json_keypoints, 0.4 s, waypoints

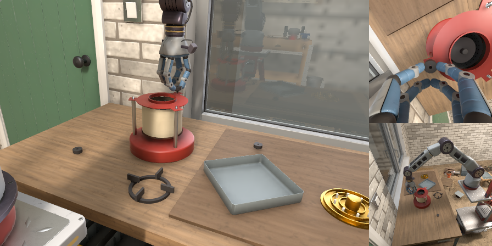R 877 6 188, 1 0 -100, -92 39 -1, 21, tips 18 -18 146, 18 19 147, -18 6 143, -18 -7 143. Camera 119 -330 402, 86 33 -39, 38 -93 4
{"arm": {"points": [876.2, 6.2, 307.8, 896.0, -1.6, 188.0, 858.4, 14.4, 187.7], "thumb": [18.2, -18.0, 146.5], "index": [18.4, 18.9, 146.8], "middle": [-18.4, 6.3, 142.9], "ring": [-18.4, -7.0, 142.7]}}

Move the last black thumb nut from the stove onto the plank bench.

{"arm": {"points": [873.8, 7.2, 331.8, 887.2, 3.8, 211.9, 862.0, 11.2, 211.7], "thumb": [18.2, -7.6, 142.9], "index": [18.4, 3.8, 141.4], "middle": [-18.4, 3.7, 141.7], "ring": [-18.4, -4.5, 141.5]}}
